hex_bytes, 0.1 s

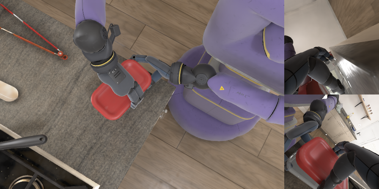R -48 793 184, -14 98 -15, 75 0 -66, 83, tips 17 -17 101, 26 92 106, 7 92 106. L -16 862 237, -85 32 -42, 45 0 -89, 71, tips 17 7 105, 26 -79 106, 7 -79 106. Camera 1799, 1 98 21, 100 -1 0

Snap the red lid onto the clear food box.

81A81E8098008008000D480080080080080080080080080080080080080080080051D8008008008007EF800800800800
